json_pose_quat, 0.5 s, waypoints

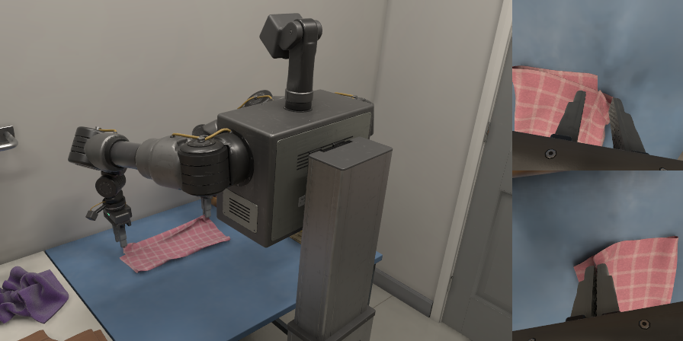R 569 -136 853, -16 6 -99, -99 -4 15, 2. L 595 195 860, -4 -6 -100, 99 -11 -3, 30. Base. Camera -690 844 1755, 65 -63 -41, -68 -73 4
{"right": {"position": [0.569, -0.136, 0.853], "rotation": [0.032, 0.716, -0.693, -0.078], "gripper": 0.002}, "left": {"position": [0.595, 0.195, 0.860], "rotation": [0.009, 0.744, 0.667, -0.035], "gripper": 0.030}, "base": [0.000, 0.000, 0.000]}

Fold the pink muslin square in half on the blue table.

{"left": {"position": [0.596, 0.195, 0.867], "rotation": [0.011, 0.756, 0.654, -0.034]}}
